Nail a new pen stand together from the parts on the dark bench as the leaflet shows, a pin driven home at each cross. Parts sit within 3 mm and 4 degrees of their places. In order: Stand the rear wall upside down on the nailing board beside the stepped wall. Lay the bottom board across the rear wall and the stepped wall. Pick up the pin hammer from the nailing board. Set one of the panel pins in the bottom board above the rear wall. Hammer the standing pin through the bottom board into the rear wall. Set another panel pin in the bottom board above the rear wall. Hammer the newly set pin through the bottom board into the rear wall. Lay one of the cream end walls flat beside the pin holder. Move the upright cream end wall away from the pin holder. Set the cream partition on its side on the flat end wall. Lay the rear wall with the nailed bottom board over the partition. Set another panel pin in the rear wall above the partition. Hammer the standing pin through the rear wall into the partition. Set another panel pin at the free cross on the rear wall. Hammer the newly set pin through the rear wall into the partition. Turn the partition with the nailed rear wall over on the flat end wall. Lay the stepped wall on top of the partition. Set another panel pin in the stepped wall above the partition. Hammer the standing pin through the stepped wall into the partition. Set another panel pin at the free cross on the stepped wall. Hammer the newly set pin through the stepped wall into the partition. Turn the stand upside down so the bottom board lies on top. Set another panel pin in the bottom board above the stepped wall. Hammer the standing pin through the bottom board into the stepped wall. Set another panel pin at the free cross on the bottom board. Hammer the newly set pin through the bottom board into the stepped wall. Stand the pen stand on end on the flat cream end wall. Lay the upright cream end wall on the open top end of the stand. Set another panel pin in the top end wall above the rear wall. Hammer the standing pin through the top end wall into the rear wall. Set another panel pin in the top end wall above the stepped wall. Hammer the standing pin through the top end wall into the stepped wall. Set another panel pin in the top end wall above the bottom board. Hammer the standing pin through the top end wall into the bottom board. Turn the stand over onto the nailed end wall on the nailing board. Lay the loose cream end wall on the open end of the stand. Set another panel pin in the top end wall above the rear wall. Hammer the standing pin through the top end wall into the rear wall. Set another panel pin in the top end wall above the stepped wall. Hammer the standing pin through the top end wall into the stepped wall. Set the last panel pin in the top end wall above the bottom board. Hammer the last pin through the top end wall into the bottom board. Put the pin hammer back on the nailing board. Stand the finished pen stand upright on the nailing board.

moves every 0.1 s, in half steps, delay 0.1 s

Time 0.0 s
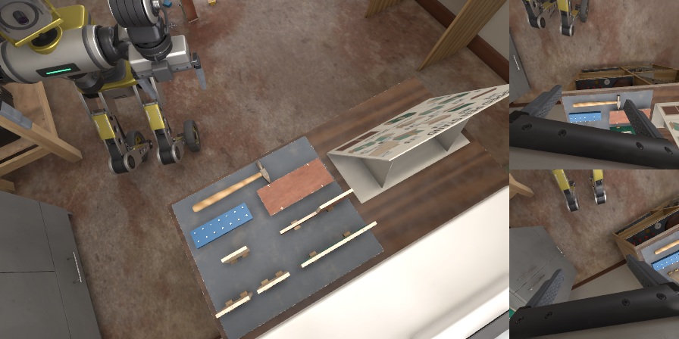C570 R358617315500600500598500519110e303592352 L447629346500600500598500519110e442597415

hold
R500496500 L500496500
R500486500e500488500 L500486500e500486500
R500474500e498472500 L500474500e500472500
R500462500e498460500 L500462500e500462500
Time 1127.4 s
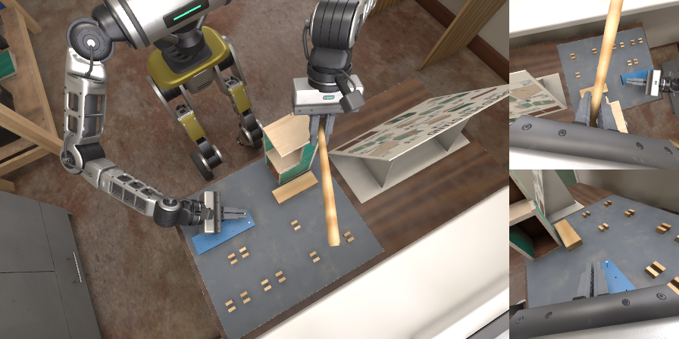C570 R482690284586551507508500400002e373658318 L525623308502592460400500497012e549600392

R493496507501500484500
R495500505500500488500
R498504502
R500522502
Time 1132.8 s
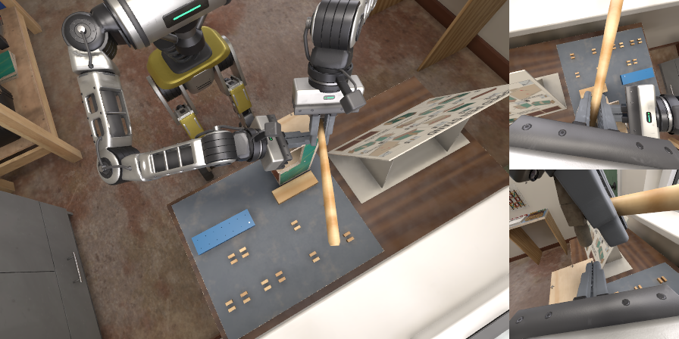C570 R524638318587540529532500405001e410645306 L525627308501592460400500497012e550602392

L496448503
L499498496
L504570499
L504524499
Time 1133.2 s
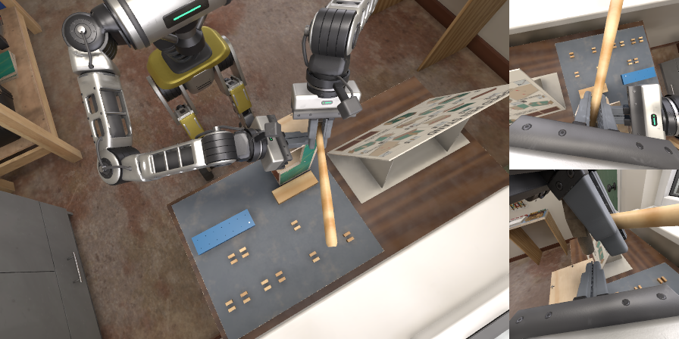C570 R524638318587540529532500405001e410645306 L525628308501592460400500497012e550603392

L498442500
L497444496498500498500
L498490502e501490504
L502536500e505508505
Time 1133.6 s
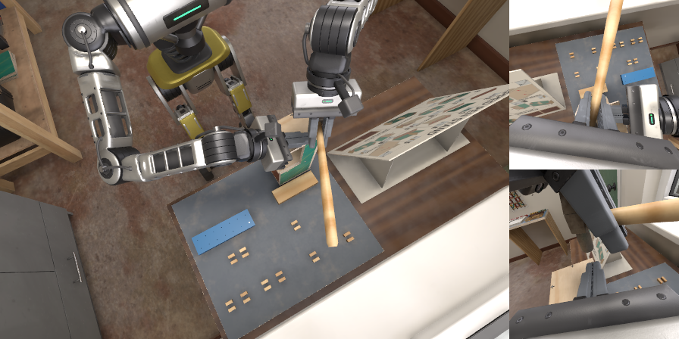C570 R524638318587540529532500405001e410645306 L525625308501592460400500497012e550601392

L504538497e505514503
L502528500
L500518500
L500510500
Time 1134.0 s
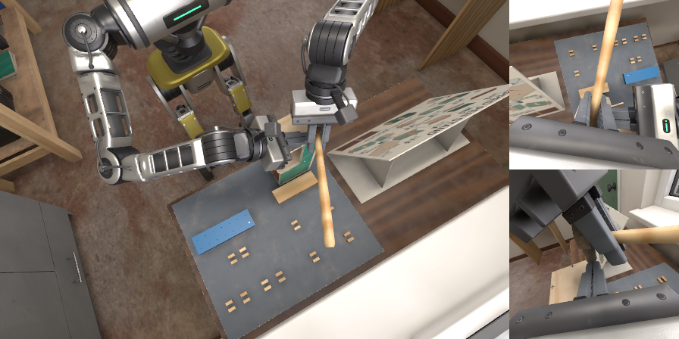C570 R524638318587540529532500405001e410645306 L525632308501592460400500497012e551604393

hold
hold
R500508500
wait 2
L498486500
L498464500
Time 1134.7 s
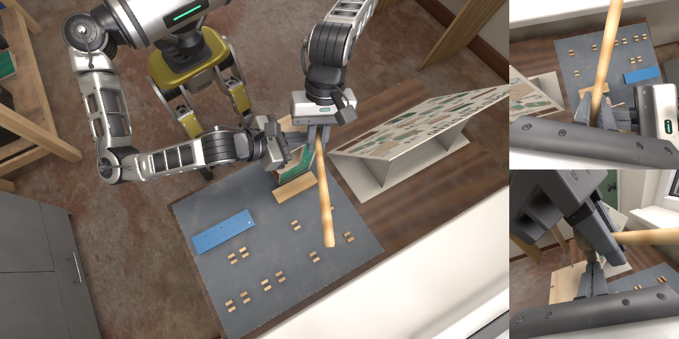C570 R524638318587540529532500405001e410645306 L525632308501592461400500497012e551604393

L498448500498500500500
L498452500
L498470500
hold
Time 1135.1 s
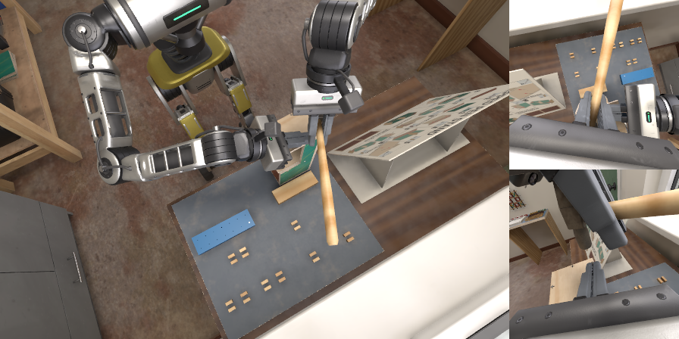C570 R524638318587540529532500405001e410645306 L524623308501592460400500497012e550600392

hold
hold
L507570496
L509618496
L504532499
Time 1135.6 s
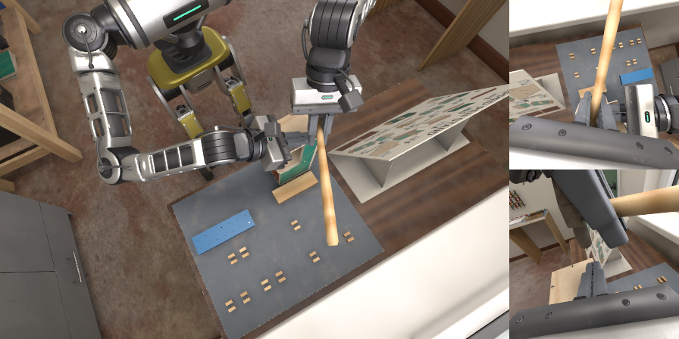C570 R524638318587540529532500405001e410645306 L525627308501592460400500497012e550601392

L496442503
L501494494
L506578499
L504528501
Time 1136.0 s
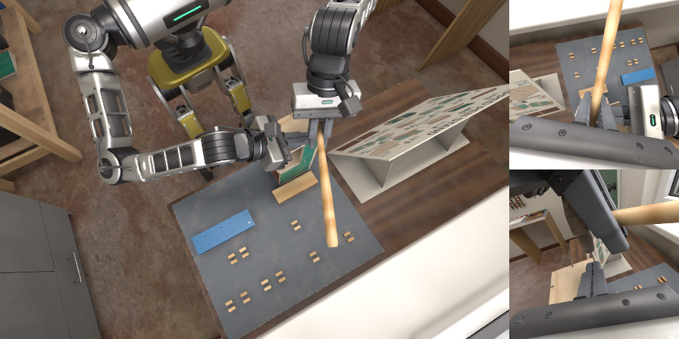C570 R524638318587540529532500405001e410645306 L525628308501591460400500497012e550602393

L496444503
L499496494
L504576499
L504526501
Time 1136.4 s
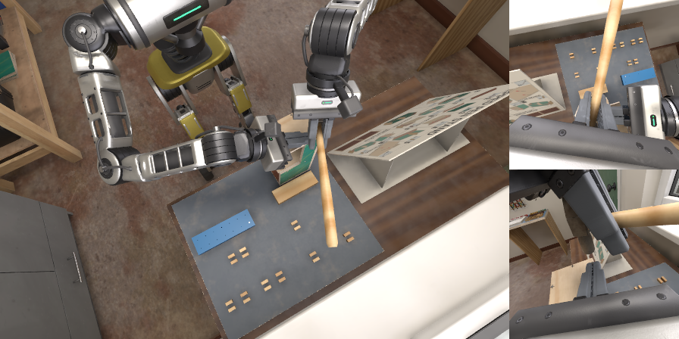C570 R524638318587540529532500405001e410645306 L525628308501591460400500497012e550602393

L496434503
L495438495
L498492500
L504542499
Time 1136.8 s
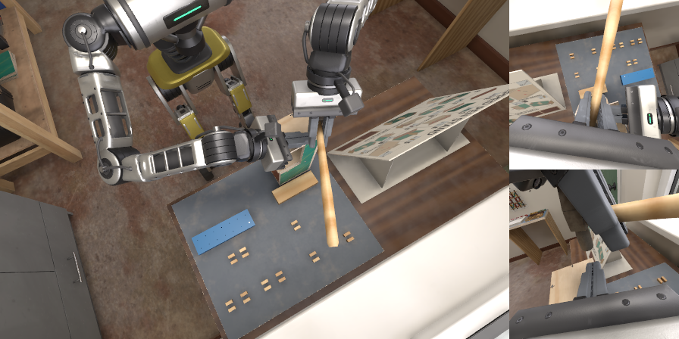C570 R524638318587540529532500405001e410645306 L524624308501592460400500497012e550600392

L504546499
L500534502
L500520500
L500512500
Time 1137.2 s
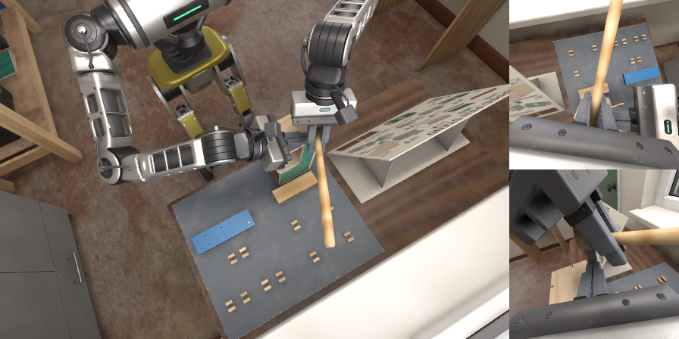C570 R524638318587540529532500405001e410645306 L525632308501592460400500497012e551604393

hold
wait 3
L500490500
L498468500498502500500
L498448498
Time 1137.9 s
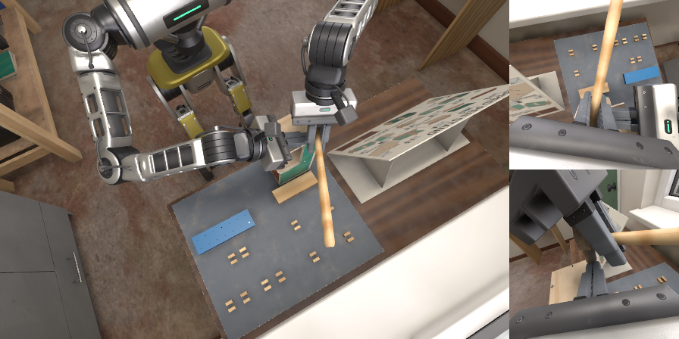C570 R524638318587540529532500405001e410645306 L525631308501592460400500497012e551604393

L498450500
L498470500
hold
hold
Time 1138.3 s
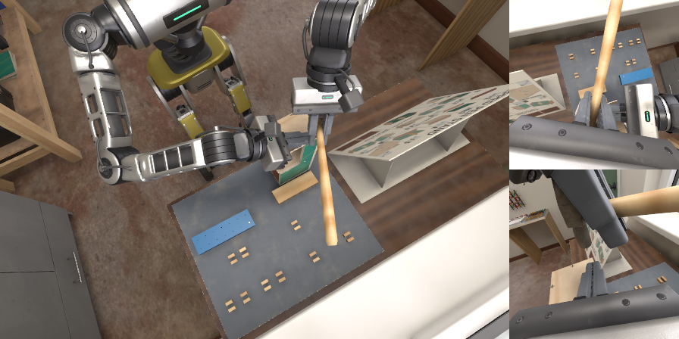C570 R524638318587540529532500405001e410645306 L524623308500591459400499498012e550600392

hold
R500504500
R500500500
hold
R500500500500500500512
hold
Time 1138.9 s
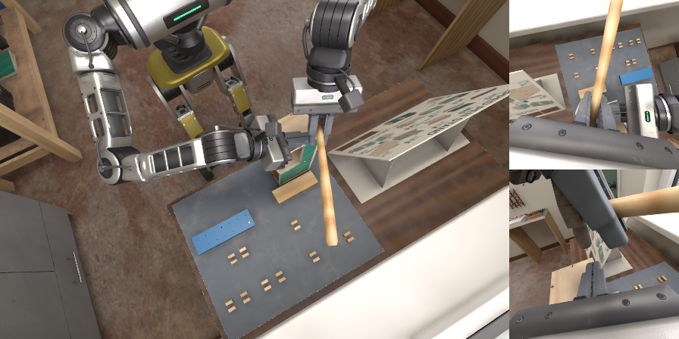C570 R524638318587541529532500405001e410645305 L524623308500591459400499498012e550600392

hold
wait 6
R500498500
R498496498
R485496495
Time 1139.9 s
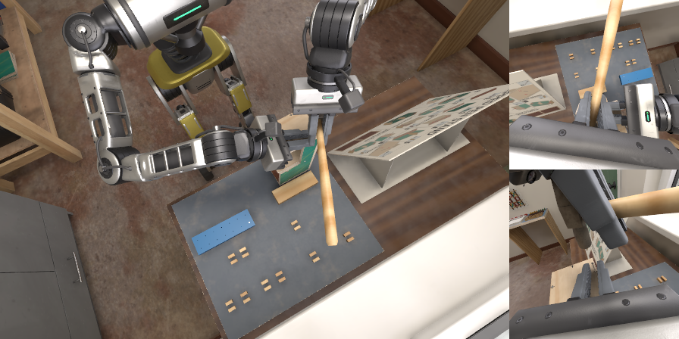C570 R524638318587540529532500405013e410645305 L524623308500591459400499498012e550600392

R470496494500498502540
R456496507497488505540
R451494520496478509540
R454492526496476511540
